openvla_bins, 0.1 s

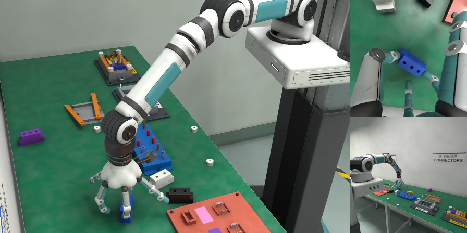R -145 236 1204, -4 84 54, -32 50 -80, 72, tips 0 -44 147, 113 -37 129, 26 36 147, -26 36 147, -113 -37 129. Base. Camera 884, 3 -85 -53

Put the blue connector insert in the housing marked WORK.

128 128 128 128 128 128 94 128 130 128 128 128 128 128 128 128 128 128 128 128 128 128 128 128 128
